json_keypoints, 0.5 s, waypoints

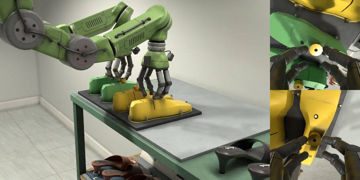R 550 -185 110, -7 -1 -100, 24 -97 -1, 28, tips 19 -22 147, 18 22 147, -18 22 147, -18 -22 147. L 566 73 111, -3 6 -100, -94 -33 0, 28, tips 19 22 146, 18 -22 147, -18 -22 146, -18 22 147. Base. Camera -124 -1114 474, 52 80 -29, 84 -54 0
{"right": {"points": [558.9, -184.2, 230.2, 544.2, -162.1, 110.7, 555.8, -208.8, 110.3], "thumb": [18.5, -21.7, 146.6], "index": [18.4, 22.5, 146.7], "middle": [-18.4, 22.1, 146.6], "ring": [-18.4, -21.9, 146.7]}, "left": {"points": [569.1, 65.2, 230.6, 543.6, 64.8, 111.0, 588.6, 80.7, 110.8], "thumb": [18.6, 22.2, 146.3], "index": [18.4, -21.6, 146.9], "middle": [-18.4, -22.4, 146.4], "ring": [-18.4, 22.3, 146.5]}, "base": [0.0, 0.0, 0.000]}

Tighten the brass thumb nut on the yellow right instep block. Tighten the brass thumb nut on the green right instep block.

{"right": {"points": [557.6, -181.8, 228.2, 548.1, -170.4, 108.5, 550.7, -195.0, 108.5], "thumb": [18.6, -0.8, 138.7], "index": [18.4, -7.1, 133.9], "middle": [-18.4, -7.7, 134.5], "ring": [-18.4, 7.9, 134.5]}, "left": {"points": [569.6, 63.9, 228.6, 555.1, 69.1, 108.9, 580.4, 74.3, 108.9], "thumb": [18.7, 8.0, 141.6], "index": [18.4, 1.2, 138.2], "middle": [-18.4, -2.2, 139.4], "ring": [-18.4, 1.2, 138.5]}, "base": [0.3, 0.4, 0.000]}
